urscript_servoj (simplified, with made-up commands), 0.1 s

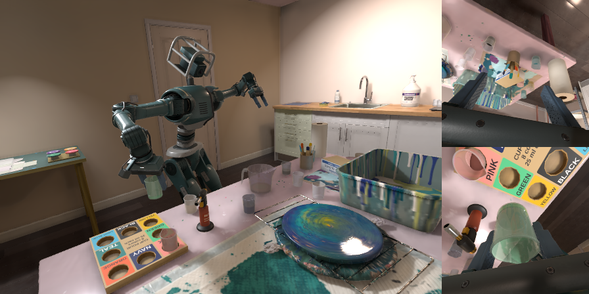R joints 86 102 -96 65 -71 96 44, 221 -660 206, -5 34 -94, -99 -15 0, 55. L joints 111 73 -85 131 90 -83 46, 408 246 389, 49 -13 -86, 26 97 0, 87. Torso joints 419. Base. Camera 742 -1252 539, -39 88 -26, 92 38 -7
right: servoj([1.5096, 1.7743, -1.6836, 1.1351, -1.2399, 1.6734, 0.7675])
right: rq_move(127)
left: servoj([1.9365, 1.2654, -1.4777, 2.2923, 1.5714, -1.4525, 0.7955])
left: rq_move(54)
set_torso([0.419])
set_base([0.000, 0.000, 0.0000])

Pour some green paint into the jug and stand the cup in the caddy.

right: servoj([1.5329, 1.7419, -1.8749, 1.0655, -1.1576, 1.5251, 0.7370])
right: rq_move(143)
left: servoj([1.8975, 1.2691, -1.4491, 2.2990, 1.5568, -1.4535, 0.7973])
set_torso([0.424])
set_base([0.000, 0.000, 0.0001])
